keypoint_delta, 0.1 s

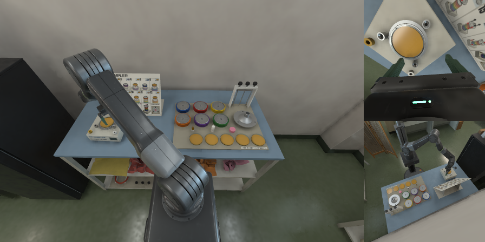R -431 697 626, -1 100 0, 65 1 76, 110. Base. Head 1 49. Camera 1571, 0 76 65, 100 0 0

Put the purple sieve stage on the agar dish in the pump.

R555502506494500505507499494 B500500500 E499500
